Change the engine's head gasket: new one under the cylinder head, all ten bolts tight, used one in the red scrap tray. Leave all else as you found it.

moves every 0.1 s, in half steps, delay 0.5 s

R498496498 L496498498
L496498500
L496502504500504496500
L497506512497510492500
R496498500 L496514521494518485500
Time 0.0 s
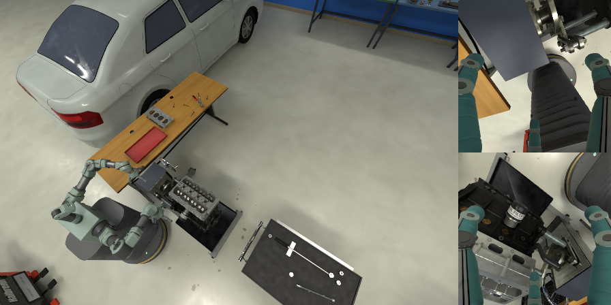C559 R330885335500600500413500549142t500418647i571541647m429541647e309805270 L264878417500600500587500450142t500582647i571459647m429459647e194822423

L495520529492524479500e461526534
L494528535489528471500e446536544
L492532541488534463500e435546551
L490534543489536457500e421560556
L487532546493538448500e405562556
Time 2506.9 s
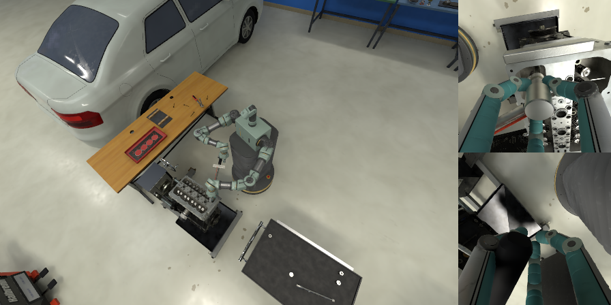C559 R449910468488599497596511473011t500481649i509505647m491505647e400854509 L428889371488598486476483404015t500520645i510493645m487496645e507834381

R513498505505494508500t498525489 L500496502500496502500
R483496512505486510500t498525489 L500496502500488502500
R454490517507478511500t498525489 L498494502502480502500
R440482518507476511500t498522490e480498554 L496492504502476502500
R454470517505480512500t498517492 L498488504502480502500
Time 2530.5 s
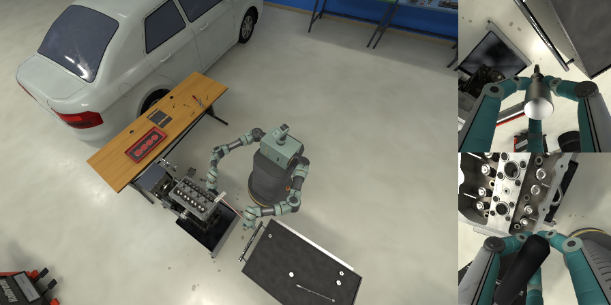C559 R426879384478597487568525569004t500490646i509505647m492505646e444850457 L500873313493598484572494431015t500521646i512495645m488494645e574818337

Rt499506497 Lt501466477
Rt499506497 Lt501465477 B499501500
Rt499506497m503492498 Lt501465477 B499502501
Rt499506497 Lt501465477 B500504501
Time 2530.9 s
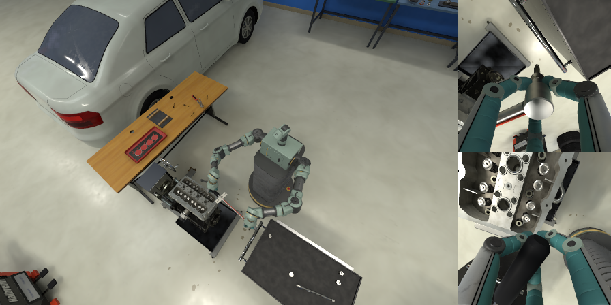C559 R427879383478597487567525570004t500490646i509505647m492505646e446850455 L502873311493598484572494431015t500521646i512495645m488494645e575818336

Rt499506497 Lt501466477 B500505502
Rt499506497 Lt501466477 B500506502
Rt499506498m504491497 Lt501466477 B499506502
Rt499506498 Lt501465477 B499507502
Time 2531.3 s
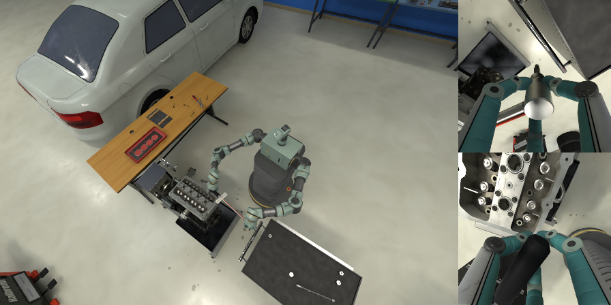C559 R428879382478597487567525570004t500490646i509505647m491505646e446850455 L502873311493598484572494431015t500521645i512495645m488494645e576818336

Rt499506497 Lt501465477 B499508503
Rt499506497m504491496 Lt501466477 B500509503
Rt499506497 Lt501466477 B499510503
Rt499506497 Lt501466477 B499511503
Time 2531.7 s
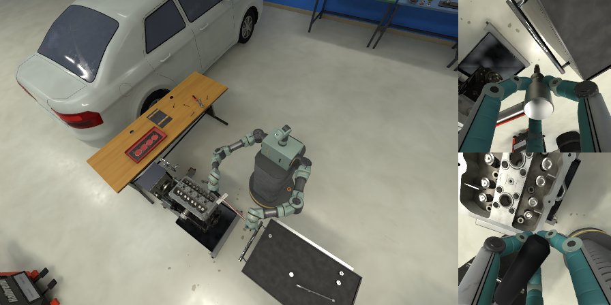C559 R430879380478597487567525570005t500490646i509505647m491506647e448850453 L504873310493598484572494431015t500521645i512495645m488494645e578818334

Rt499506497 Lt501466477 B499511504
Rt499506497 Lt501466477 B500511504
Rt499506497 Lt501465477 B499512504
Rt499506497 Lt501466477 B499512503
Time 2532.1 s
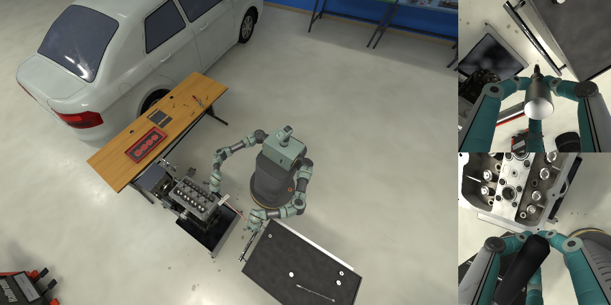C559 R432879378478597486566525570005t500490647i509505647m491505647e450850451 L507873308493598484573494432015t500521645i512495645m488494645e581818333

Rt499507497 Lt501466477 B499512503
Rt499507497 Lt501466477 B499511504
Rt499507497 Lt501466477 B499511504
Rt499507497 Lt501466477 B499511504
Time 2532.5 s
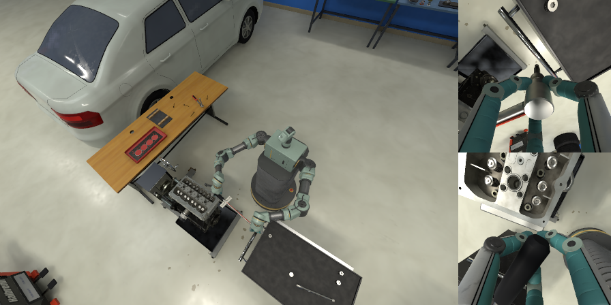C559 R437879373478597486566525571004t500490646i509505647m491505646e454850445 L513873304493598484574494432015t500521645i512495645m488494645e587818330

Rt499507497 Lt501466477 B499511503
Rt499507497 Lt501466477 B499511503
Rt499507497m503492497 Lt501466477 B499510503
Rt499507497 Lt501466477 B500509503
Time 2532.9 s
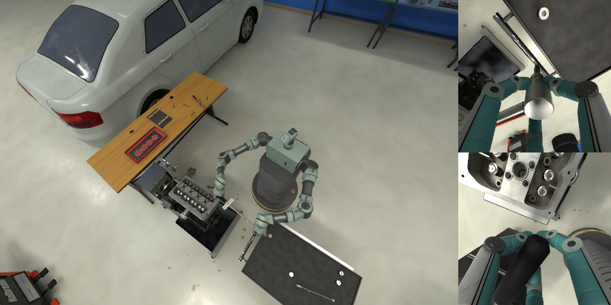C559 R441879369478597486565525572004t500490646i509505647m491505646e457850443 L518873301493598484574494433015t500521645i512495645m488494645e591818327

Rt499506497 Lt501466477 B500508502
Rt499506497 Lt501466477 B500507502
Rt499506497 Lt501466477 B499506502
Rt499506497 Lt501466477 B499505502
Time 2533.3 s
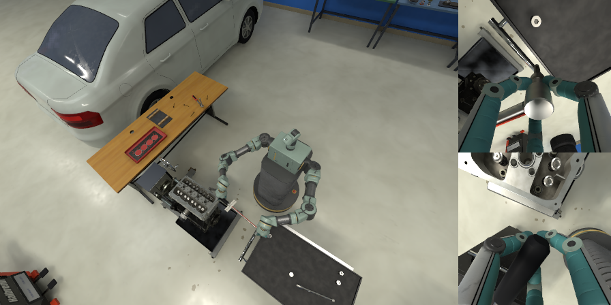C559 R446879366479597486564525572004t500490647i509505647m491505646e461850439 L523873297494598484575494434015t500521645i512495645m488494645e596818325

Rt499506497 Lt501466477 B499504501
Rt499506497 Lt501466477 B500503501
Rt499506497 Lt501466477 B500502501
Rt499506497 Lt501466477
